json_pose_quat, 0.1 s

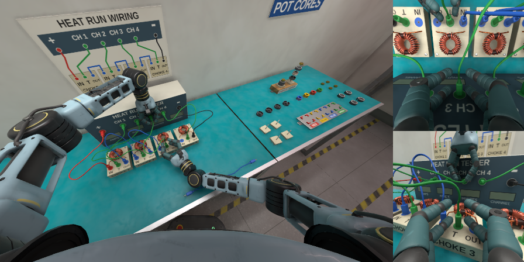R 469 146 70, 74 68 4, 68 -74 3, 21, tips 19 -19 131, 19 18 131, -19 18 131, -19 -18 131. L 583 231 129, -5 -2 -100, -42 91 0, 22, tips 18 20 131, 19 -18 131, -19 -20 131, -19 20 131. Base. Head 0 53. Camera 130 1 629, 60 0 -80, 0 -100 0
{"right": {"position": [0.469, 0.146, 0.070], "rotation": [0.253, -0.643, -0.260, -0.675], "gripper": 0.021, "thumb": [0.019, -0.019, 0.131], "index": [0.019, 0.018, 0.131], "middle": [-0.019, 0.018, 0.131], "ring": [-0.019, -0.018, 0.131]}, "left": {"position": [0.583, 0.231, 0.129], "rotation": [0.027, 0.216, -0.976, 0.006], "gripper": 0.022, "thumb": [0.018, 0.020, 0.131], "index": [0.019, -0.018, 0.131], "middle": [-0.019, -0.020, 0.131], "ring": [-0.019, 0.020, 0.131]}, "base": [0.000, 0.000, 0.000], "head": [-0.001, 0.920]}

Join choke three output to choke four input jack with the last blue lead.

{"right": {"position": [0.447, 0.123, 0.079], "rotation": [0.251, -0.647, -0.268, -0.668], "thumb": [0.019, -0.018, 0.131], "index": [0.019, 0.019, 0.131], "middle": [-0.019, 0.020, 0.131], "ring": [-0.019, -0.019, 0.131]}, "left": {"position": [0.582, 0.230, 0.161], "gripper": 0.024, "index": [0.019, -0.020, 0.131], "middle": [-0.019, -0.021, 0.131], "ring": [-0.019, 0.021, 0.131]}, "head": [-0.002, 0.919]}
